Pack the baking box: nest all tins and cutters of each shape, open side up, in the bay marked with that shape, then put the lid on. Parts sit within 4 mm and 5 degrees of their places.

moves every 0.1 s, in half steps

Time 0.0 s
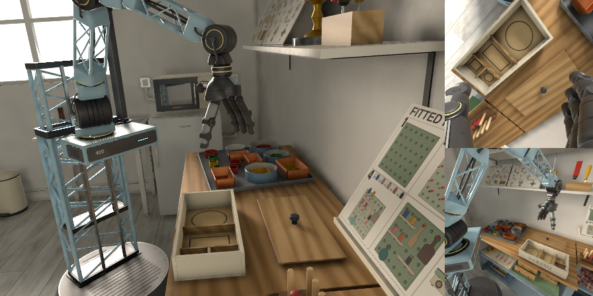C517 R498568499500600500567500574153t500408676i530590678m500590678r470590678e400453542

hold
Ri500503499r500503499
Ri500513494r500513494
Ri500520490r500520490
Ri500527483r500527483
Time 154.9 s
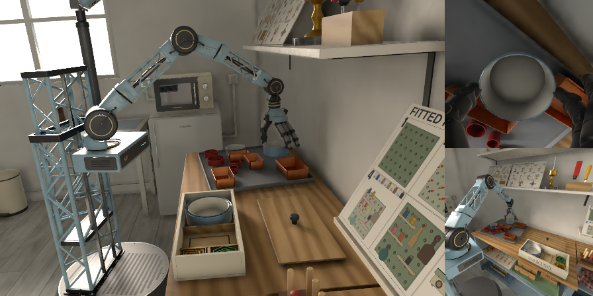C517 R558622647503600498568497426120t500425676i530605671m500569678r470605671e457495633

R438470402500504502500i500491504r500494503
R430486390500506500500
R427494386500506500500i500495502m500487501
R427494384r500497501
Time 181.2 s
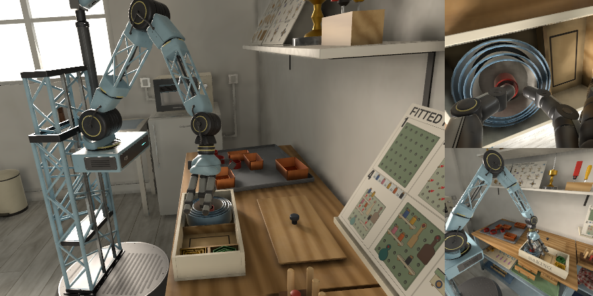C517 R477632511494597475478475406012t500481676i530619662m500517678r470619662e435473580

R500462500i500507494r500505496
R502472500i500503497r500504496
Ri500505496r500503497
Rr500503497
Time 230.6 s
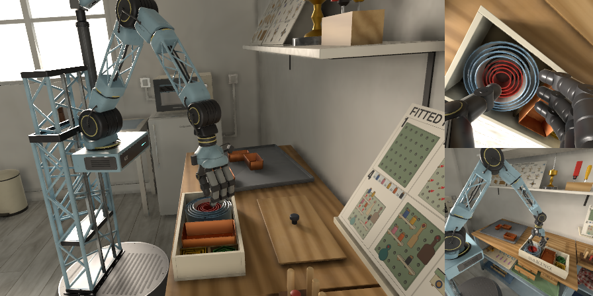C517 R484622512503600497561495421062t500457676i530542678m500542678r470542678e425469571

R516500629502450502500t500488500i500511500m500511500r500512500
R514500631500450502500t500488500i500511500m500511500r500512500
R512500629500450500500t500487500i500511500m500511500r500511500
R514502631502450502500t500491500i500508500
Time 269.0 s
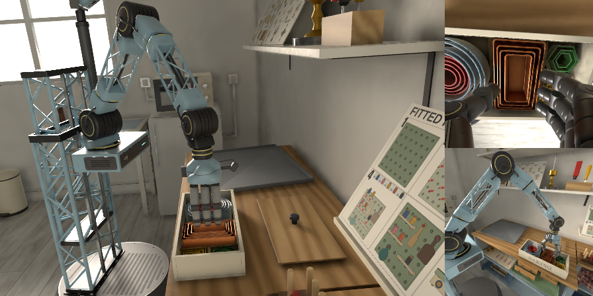C517 R480622477500600496504496400062t500456676i530541678m500541678r470541678e429479553

hold
R500492498498500500500t500499500i500501500m500502500r500502500
R500484492494500500500t500495500i500505500m500505500r500505500
R501482482490500499500t500492500i500508500m500508500r500508500
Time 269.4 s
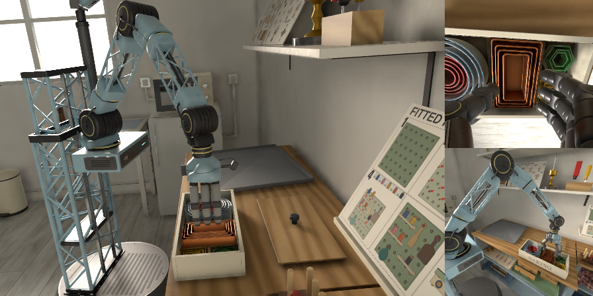C517 R480620476501600493504493400067t500454676i530544678m500544678r470544678e429478554

R500486472486500499500t500489500i500511500m500510500r500510500
R500490460480500501500t500488500i500511500m500511500r500511500
R501490456476502501500t500488500i500511500m500512500r500512500
R503494454474502500500t500488500i500511500m500512500r500512500
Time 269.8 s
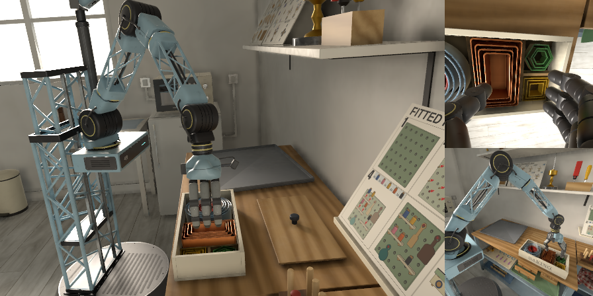C517 R480618467501598480503479402094t500441676i530557679m500558678r470558679e431478557

R501496454474500498500t500488500i500512500m500512500r500512500
R500500458476500499500t500488500i500512500m500511500r500511500
R502500466480500499500t500487499i500511499m500511499r500511499
R502502472484500501500t500488499i500511499m500511499r500511499
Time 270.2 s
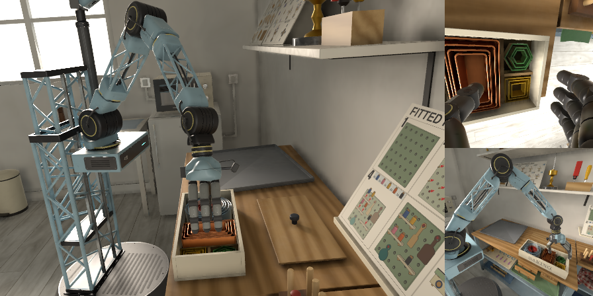C517 R481618459502594466503465406122t500427676i530572678m500572678r470572678e435479560

R501502480488500501500t500488500i500511500m500511500r500511500
R501502490t500489500i500511500m500511500r500511500
R500502496496500500500t500487500i500510500m500511500r500509500
Rt500490500i500508500m500509500r500508500
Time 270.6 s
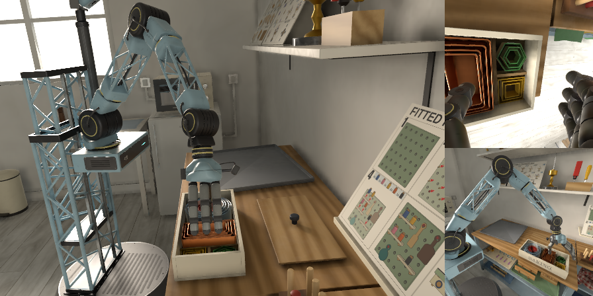C517 R481618457502592462503461408152t500412676i530586678m500587678r470586678e437480562

Ri500506500r500506500
Rt500497500
R500516502
R500536504500498500500
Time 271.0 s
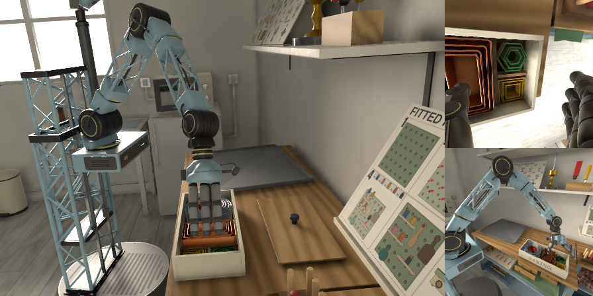C517 R481620457502592461503461408153t500407676i530591678m500591678r470591678e438481562

R502548504
R500546500
R500530492
R499514484
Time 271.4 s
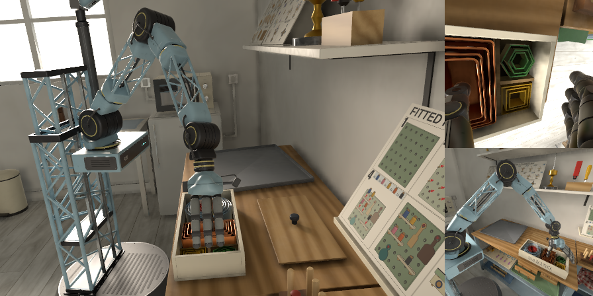C517 R481628456502592461504461408153t500407676i530591678m500590678r470591678e441485559

R499500478
R499500478
R501500484
R500500496
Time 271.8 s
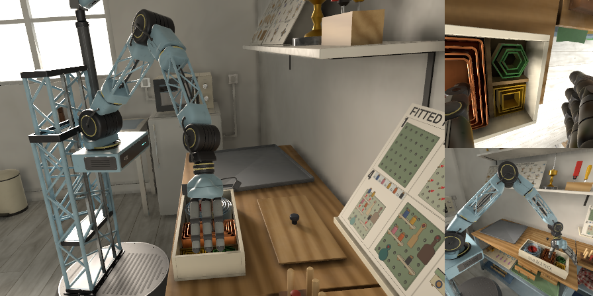C517 R481628453502592462504462408153t500407676i530591678m500590678r470591678e441487556

R499498510
R499498524
R500500534
R500500534
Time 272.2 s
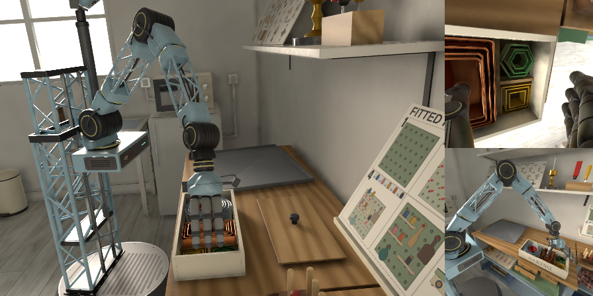C517 R481628458502592461504461408153t500407676i530591678m500590678r470591678e441485559

R499500522
hold
R488500499
R476500495
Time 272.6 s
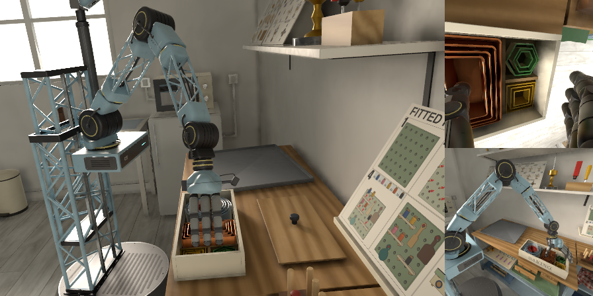C517 R480628459502592461504461408153t500407676i530591678m500590678r470591678e441484561

R467498490
R467498490
R467500490
R466500492
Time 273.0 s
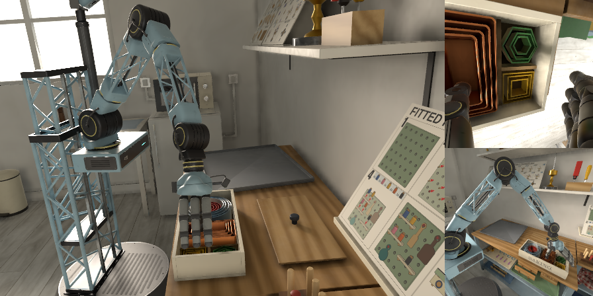C517 R473628457502592461504461408153t500407676i530591678m500590678r470591678e437482558

R476500495
hold
R502500500
R506498500
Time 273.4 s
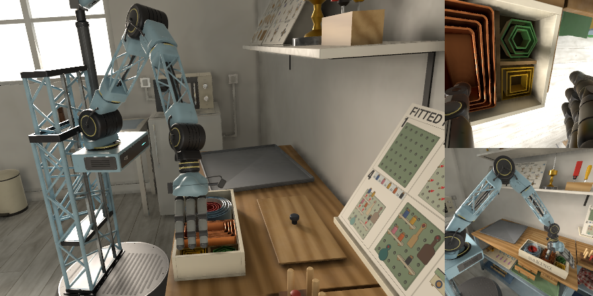C517 R471628457502592461504461408153t500407676i530591678m500590678r470591678e436482557

R504480500
R502456500
R500440500
R500440500
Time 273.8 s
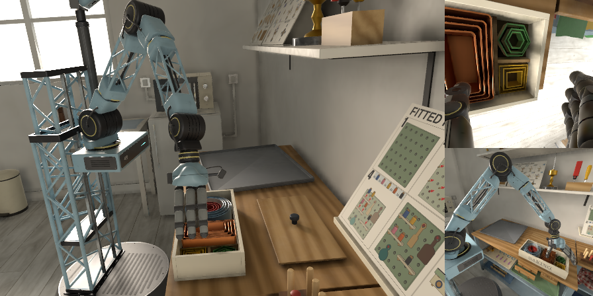C517 R471619457502592461504461408153t500407676i530591678m500590678r470591678e433478560

R500460498
R500482500
hold
hold
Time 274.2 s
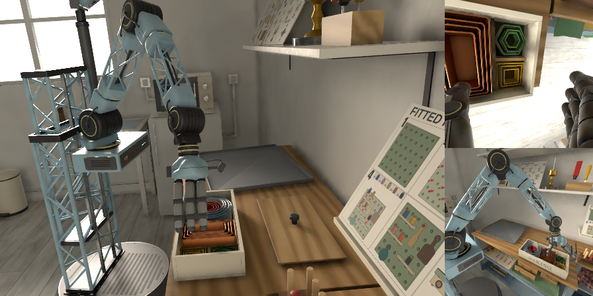C517 R471616457502592461504461408153t500407676i530591678m500590678r470591678e431476562

R506488504t500501500i500499500m500499500r500499500
R516478509502500500500t500505500i500495500m500495500r500495500
R537484520506500500500t500508500i500492500m500492500r500492500
R556500529508500500500t500510500i500490500m500491500r500491500
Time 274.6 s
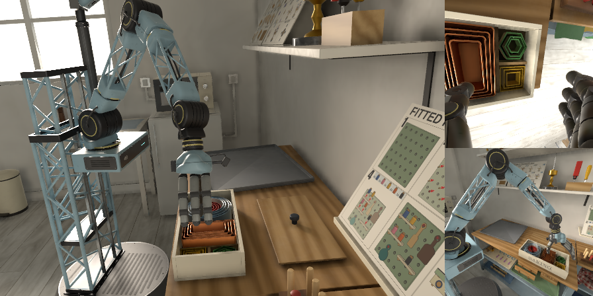C517 R476613460502593464504464407146t500414676i530584678m500583678r470583678e431475564

R572514536510500501500t500510500i500490500m500490500r500490500
R576514539510500501500t500509500i500490500m500490500r500490500
R576512539512498501500t500507500i500490500m500490500r500490500
R578514539512498501500t500506499i500490499m500490499r500490499
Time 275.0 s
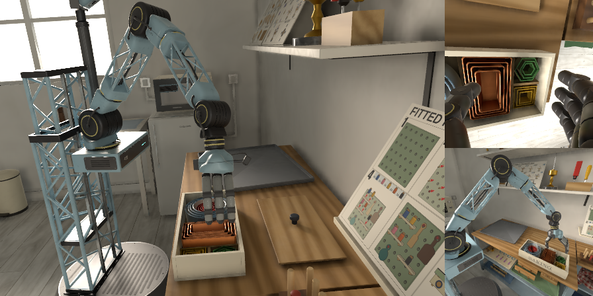C517 R492616468501596471505471404123t500424677i530570678m500570678r470571678e437479564

R578512539512500499500t500506500i500489500m500489500r500489500
R578514541510500499500t500507499i500489500m500489500r500489500
R578512539510500499500t500508499i500489500m500489500r500489500
R576514540510498501500t500509500i500489500m500489500r500489500
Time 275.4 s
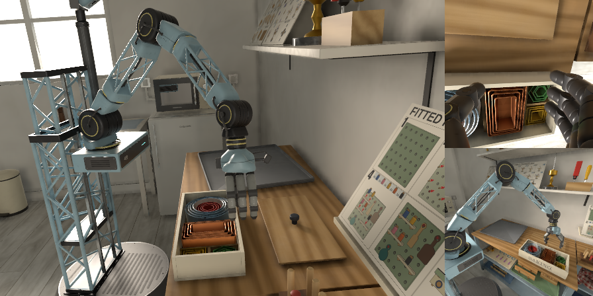C517 R507618476501598478505478403101t500432676i530557678m500557678r470557678e444485565

R576514539512498501500t500509500i500489500m500489500r500489500
R576514540512500501500t500510500i500489500m500489500r500489500
R578514539512500499500t500510500i500489500m500488500r500488500
R578514539510500499500t500510500i500489500m500488500r500488500
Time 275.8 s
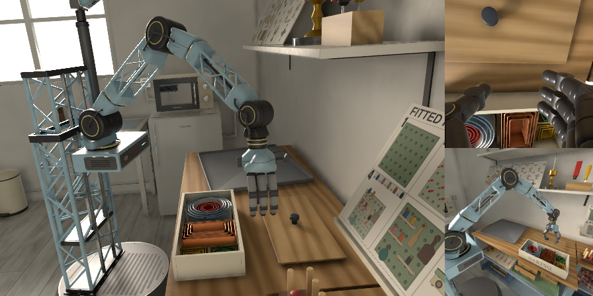C517 R523621485501599486505486401077t500443676i530543678m500543678r470543678e451492564

R576514539510498499500t500510500i500489500m500490500r500489500
R576514539510498499500t500510500i500495500m500495500r500495500
R572518536512500499500t500511500i500496500m500497500r500497500
R568522534510500501500t500512500m500498500
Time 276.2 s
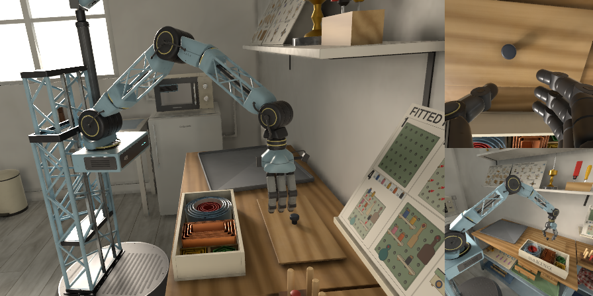C517 R538625493500600493506493400058t500455676i530536678m500536678r470536678e458500563

R560528530508500500500t500502500r500498500
R553532527508500498500t500511498i500493499m500493499r500493499
R539530520506500498500t500503500i500499500m500499500r500499500
R527526516504500498500t500502500r500500499
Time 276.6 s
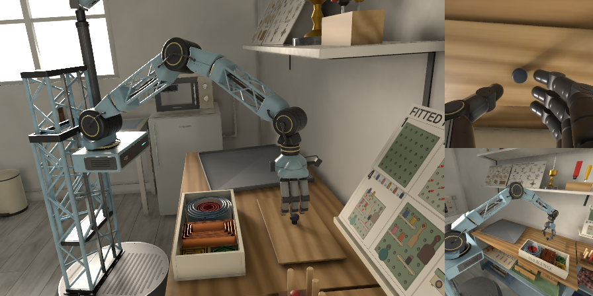C517 R548631498500600498506498400047t500462676i530532678m500532678r470532678e464510561

R516512509t500501500i500503500m500503500r500503500
hold
Rm500501500
Rt500501500
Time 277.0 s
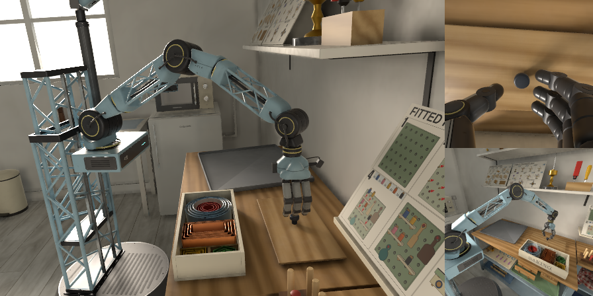C517 R549632499500600498506498400049t500463676i530534678m500534678r470534678e465511561

R500504500
R506520496502500500500
R510534493
R508538492
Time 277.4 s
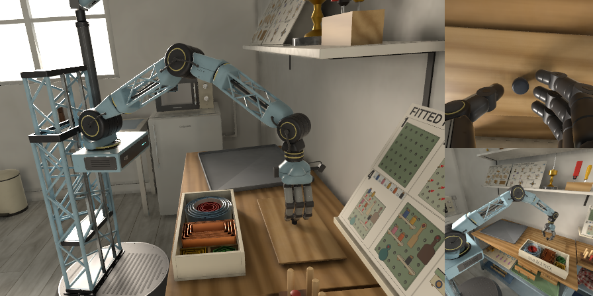C517 R550637498500600499506499400048t500463676i530535678m500534678r470534678e466514560

R502532496
R500524500
R500524500
hold
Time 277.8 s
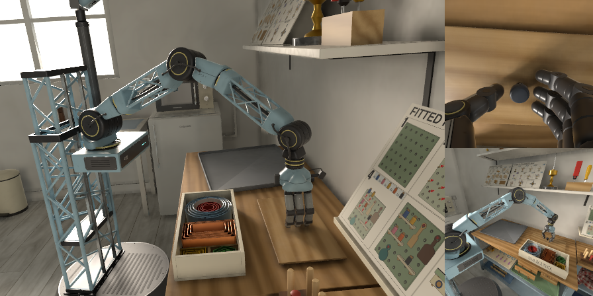C517 R550642498500600499506499400048t500463676i530535678m500534678r470534678e467518559

R500506500
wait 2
Rt500501500i500499500m500499500r500499500
Rt500504500i500495500m500495500r500496500
hold
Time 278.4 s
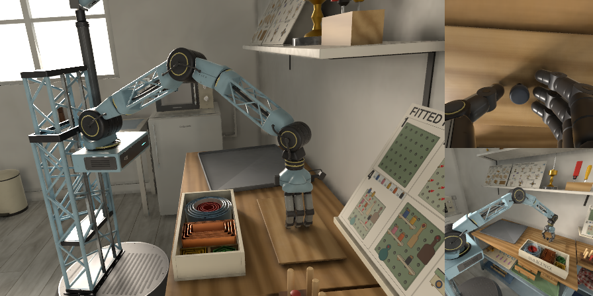C517 R550642498500600499506499400046t500464676i530533678m500533678r470533678e468518559

Rt500504500i500495500m500495500r500496500
Rt500504500i500495500m500495500r500496500
Rt500504500i500495500m500495500r500496500
Rt500504500i500495500m500495500r500496500
